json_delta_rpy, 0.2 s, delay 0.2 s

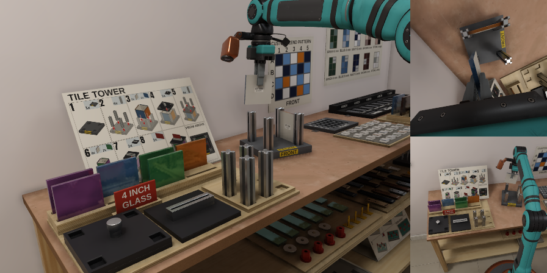R 747 36 237, 1 8 -100, -99 14 0, 8. Base. Camera -189 709 371, 87 -42 -27, -45 -89 -5

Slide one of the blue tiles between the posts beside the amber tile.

{"arm": {"position": {"x": 1.0, "y": -3.5, "z": -3.5}, "grip": 0.00}}
